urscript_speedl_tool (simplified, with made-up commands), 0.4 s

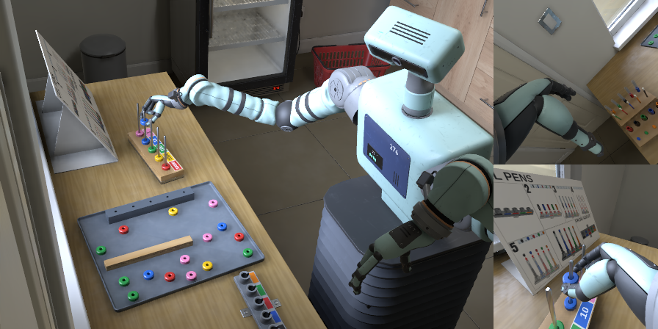R -249 1021 1495, -55 73 -40, -61 -4 79, 11, tips 13 23 104, 13 56 105, 5 38 52. L 259 711 633, 0 100 0, 92 0 39, 81, tips 13 10 103, 18 -89 104, 3 -90 105. Base. Camera 1137, 4 62 79, 100 -6 0

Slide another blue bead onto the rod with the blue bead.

right: speedl(in_tool([-0.084, -0.004, 0.092, 0.00, 0.00, 0.00]), a=5)
right: rq_move(255)
right: set_thumb([0.000, 0.000, 0.000])
right: set_index([0.000, 0.000, 0.000])
right: set_middle([0.000, 0.000, 0.000])
left: speedl(in_tool([0.000, 0.000, 0.000, 0.00, 0.00, 0.00]), a=5)
left: rq_move(0)
left: set_thumb([0.000, 0.000, 0.000])
left: set_index([0.000, 0.000, 0.000])
left: set_middle([0.000, 0.000, 0.000])
set_base([0.000, 0.000, 0.000])
